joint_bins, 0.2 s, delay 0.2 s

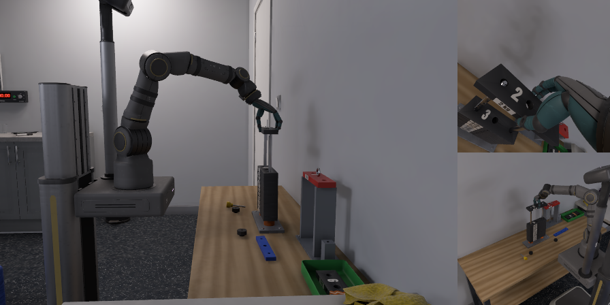R joints 38 16 64 94 -43 50 47, 536 109 361, 1 -2 -100, 99 -11 1, 43, tips 14 13 104, 20 67 105, 5 70 105. Torso joints 528. Base. Camera 351 -1188 438, 3 99 -13, 100 -3 0

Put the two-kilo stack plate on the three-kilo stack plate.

127 129 127 130 126 126 130 90 128 128 128 128 128 128 128 128 128 128 128 128 128
